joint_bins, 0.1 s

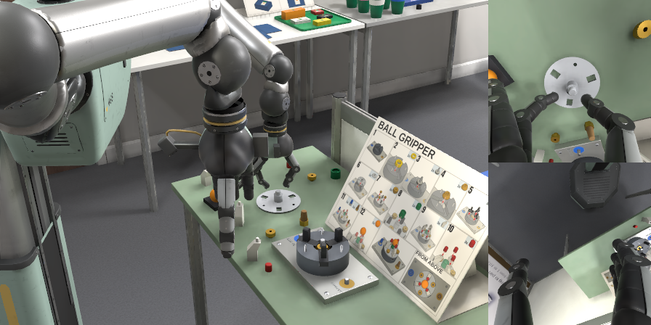R joints 152 61 -131 138 -81 29 69, 361 -301 395, 0 0 -100, 0 100 0, 126, tips 0 -75 145, 23 74 147, 0 74 147, -23 74 147. L joints 81 66 -115 105 -58 -12 -49, 417 389 62, 0 0 -100, 100 8 0, 35, tips 0 27 144, 23 -100 131, 0 -25 147, -23 -100 131. Torso joints 808. Base. Camera 440 -1092 897, -6 88 -46, 100 5 -4

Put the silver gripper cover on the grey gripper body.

128 128 128 128 128 128 128 255 128 128 128 128 128 128 128 128 128 128 128 128 128 127 128 128 128 128 130 72 128 128 128 128 128 128 128 128 128 128 128 128 128 128 128 128
